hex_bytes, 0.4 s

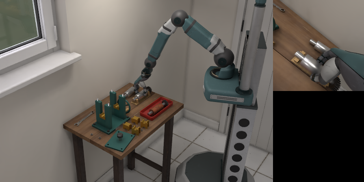R 40 1231 1986, 20 93 -30, -74 34 58, 35, tips 16 22 124, 24 72 125, 7 72 125. Base. Camera 1266, 0 52 85, 100 0 0

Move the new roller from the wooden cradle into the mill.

83974560E800800800C9F800800800800800800800800800800800800
